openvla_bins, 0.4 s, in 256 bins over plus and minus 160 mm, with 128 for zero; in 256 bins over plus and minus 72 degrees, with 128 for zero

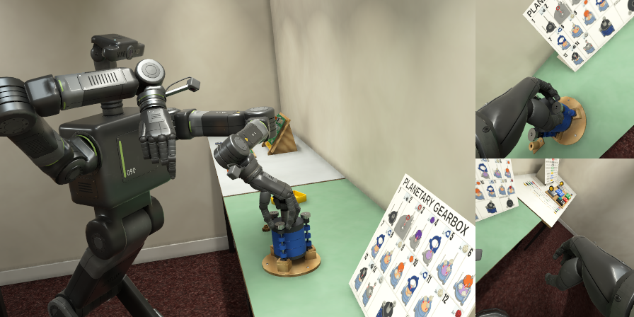R -147 25 1103, 12 96 24, 21 21 -95, 21, tips 15 22 124, 15 72 126, 6 44 74, -10 40 66, -22 39 59. L 109 166 1291, 13 96 24, -98 8 18, 27, tips 15 -26 124, 24 -68 126, 6 -68 125, -10 -41 66, -21 -39 59. Base. Camera 628, -12 -96 -24

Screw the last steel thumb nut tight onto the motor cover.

128 128 128 128 128 128 57 128 128 128 128 128 128 128 128 128 128 128 128 128 128 128 128 128 128 128 135 130 16 128 128 128 128 133 128 128 130 128 128 128 128 128 128 128 128 128 128
